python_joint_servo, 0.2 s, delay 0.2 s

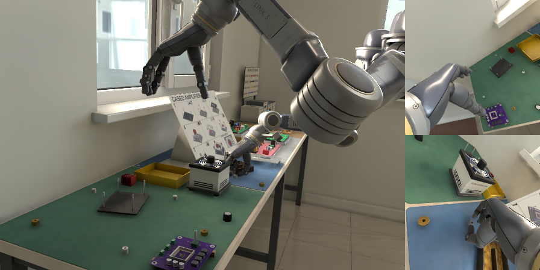R joints 69 39 -92 97 50 -53 -16, 482 -151 5, 7 6 -100, 76 64 9, 10, tips 17 29 107, 18 65 108, 6 43 74, -10 40 66, -22 39 59. L joints 56 83 -51 95 65 -97 26, 529 302 327, 0 0 -100, -100 0 0, 96, tips 15 12 123, 21 -106 124, 4 -106 125, -13 -107 122, -28 -104 102. Torso joints 536. Base. Camera 269 962 386, 28 -94 -21, -95 -30 5
right.servo_j([1.210, 0.684, -1.607, 1.699, 0.878, -0.928, -0.287])
right.gripper.move(0.010)
right.move_thumb(0.017, 0.029, 0.107)
right.move_index(0.018, 0.065, 0.108)
right.move_middle(0.006, 0.043, 0.074)
right.move_ring(-0.010, 0.040, 0.066)
right.move_little(-0.022, 0.039, 0.059)
left.servo_j([0.980, 1.449, -0.898, 1.655, 1.132, -1.685, 0.460])
left.gripper.move(0.096)
left.move_thumb(0.015, 0.012, 0.123)
left.move_index(0.021, -0.106, 0.124)
left.move_middle(0.004, -0.106, 0.125)
left.move_ring(-0.013, -0.107, 0.122)
left.move_little(-0.028, -0.104, 0.102)
torso.move(0.536)
base.move(0.000, 0.000, 0.000)

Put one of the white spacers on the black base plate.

right.servo_j([1.219, 0.670, -1.621, 1.679, 0.875, -0.907, -0.306])
right.move_thumb(0.018, 0.029, 0.106)
right.move_index(0.017, 0.065, 0.107)
right.move_middle(0.006, 0.043, 0.075)
right.move_ring(-0.010, 0.040, 0.065)
right.move_little(-0.021, 0.039, 0.060)
